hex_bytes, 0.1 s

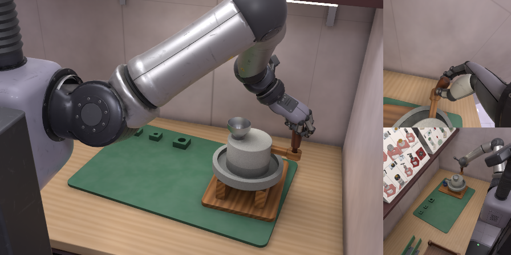R 262 533 887, 26 91 33, 77 0 -63, 19, tips 12 21 104, 21 52 106, 6 54 105, -9 36 47. Base. Camera 764, 1 52 86, 100 -2 0

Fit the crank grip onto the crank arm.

7F3800824800800800F19800800800800800800800800800800800800800800800
